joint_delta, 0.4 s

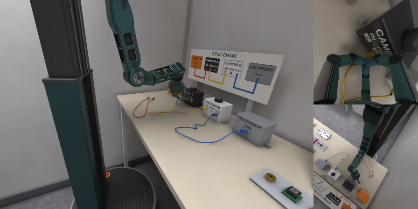R joints -23 5 95 32 -84 58, 467 219 44, 56 16 -81, 62 -73 28, 2, tips 0 -10 137, 5 3 134, -10 6 137. Torso joints 740. Base. Camera 129 -652 377, 16 91 -38, 99 -16 4

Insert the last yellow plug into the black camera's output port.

R502521473500508492498t500507496i497498498m509495493
